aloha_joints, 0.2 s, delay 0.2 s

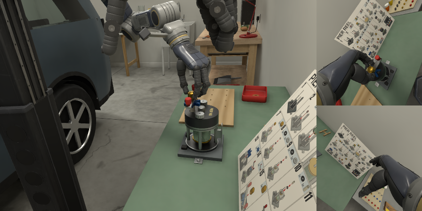R joints 92 49 -53 120 61 -100 1, 369 -392 1248, 0 0 -100, 100 0 0, 96, tips 15 -12 123, 21 106 124, 4 106 125, -13 107 122, -28 104 102. L joints 41 35 -93 101 27 -61 15, 412 -14 1038, -1 -1 -100, -70 72 0, 27, tips 15 -26 124, 25 -68 126, 6 -68 125, -10 -40 60, -22 -40 54. Torso joints 816. Base. Camera 387 -644 1288, -11 90 -42, 99 8 -8
[0.707, 0.612, -1.630, 1.764, 0.471, -1.063, 0.254, 0.28, 0.015, -0.026, 0.124, 0.025, -0.068, 0.126, 0.006, -0.068, 0.125, -0.010, -0.040, 0.060, -0.022, -0.040, 0.054, 1.613, 0.858, -0.918, 2.102, 1.058, -1.741, 0.013, 1.00, 0.015, -0.012, 0.123, 0.021, 0.106, 0.124, 0.004, 0.106, 0.125, -0.013, 0.107, 0.122, -0.028, 0.104, 0.102, 0.816, 0.000, 0.000, 0.000]

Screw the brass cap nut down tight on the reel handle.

[0.273, 0.404, -1.334, 1.715, -0.195, -1.542, 1.148, 0.28, 0.015, -0.026, 0.124, 0.024, -0.068, 0.125, 0.006, -0.068, 0.125, -0.010, -0.040, 0.065, -0.021, -0.038, 0.058, 1.612, 0.856, -0.922, 2.101, 1.053, -1.738, 0.013, 1.00, 0.015, -0.012, 0.123, 0.021, 0.106, 0.124, 0.004, 0.106, 0.125, -0.013, 0.107, 0.122, -0.028, 0.104, 0.102, 0.817, 0.000, 0.000, 0.000]
